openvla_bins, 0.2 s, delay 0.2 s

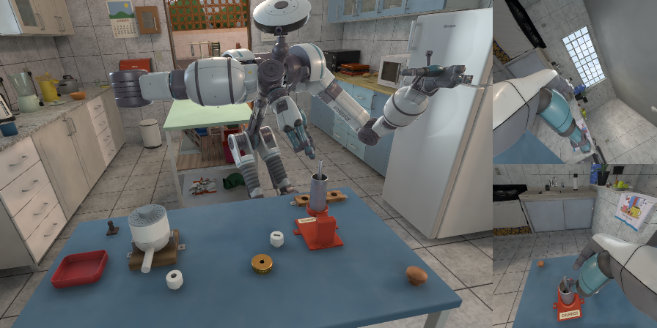R 182 -41 757, 54 80 25, -25 44 -86, 14, tips 22 33 153, 23 83 155, 8 54 92. L 537 -267 777, -87 10 -49, -50 -28 82, 119, tips 21 14 152, 30 -130 154, 6 -130 154. Camera 1388, -5 -90 -44

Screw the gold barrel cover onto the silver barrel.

128 128 128 128 128 128 76 127 113 130 129 144 130 127 133 150 128 128 128 128 128 128 255 128 128 128 128 128 128 128 128 128
